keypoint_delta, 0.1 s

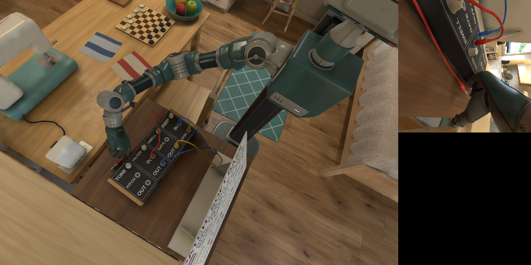R -237 767 207, -47 81 -36, 70 9 -71, 64, tips 15 -7 124, 15 100 125, 7 44 74, -10 40 66, -21 39 60. Base. Camera 796, 13 92 37, 99 -13 0

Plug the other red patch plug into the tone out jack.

R498509501504500497497499503t500500500i500500500m500500500r500500500l500500500 B500500500
